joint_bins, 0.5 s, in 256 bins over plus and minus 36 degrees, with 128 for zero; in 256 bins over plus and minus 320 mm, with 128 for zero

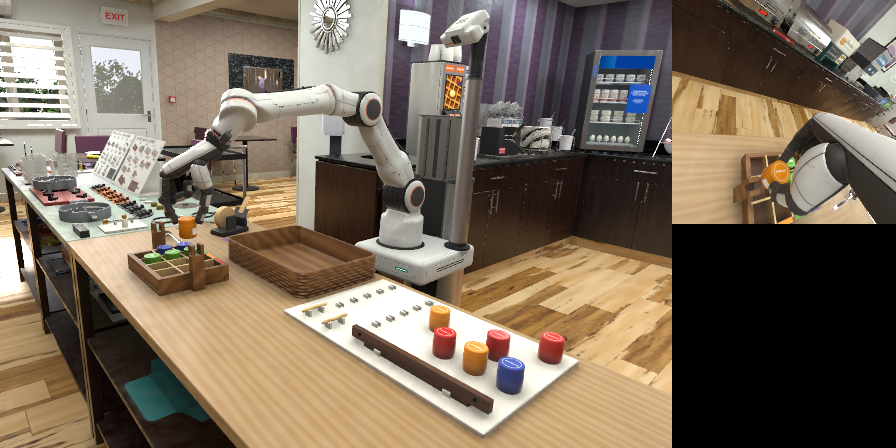R joints 3 32 65 -44 66 29, 805 -101 968, -2 0 -100, 76 -65 -1, 21, tips 21 37 176, 22 95 178, 9 64 89, -14 61 80, -31 59 72. Torso joints 374. Base. Camera 1314 938 1248, -68 -69 -25, -72 70 3

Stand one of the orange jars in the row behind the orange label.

148 163 100 142 110 116 10 128 128 128 128 128 128 128 128 128 128 128 128 128 128 128 128 128 128 128
